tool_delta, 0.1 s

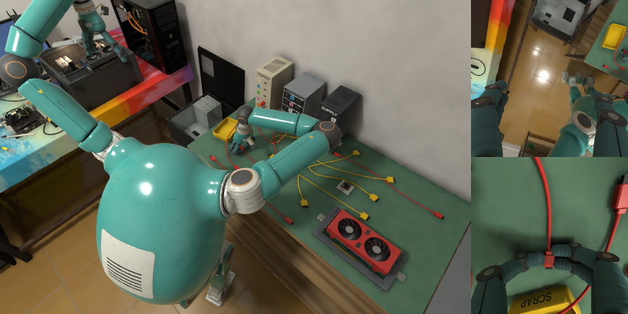R -10 924 763, -8 99 10, -81 0 -58, 9, tips 0 -15 128, 12 10 128, -12 12 130. L -474 501 866, 0 100 0, 91 0 -40, 126, tips 0 75 145, 12 -74 147, -12 -74 147. Base. Camera 1722, -3 79 62, 100 4 0

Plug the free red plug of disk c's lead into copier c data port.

R501499503500500500491t500510495i500491498m500489495 L501500500500500500500 B500500500
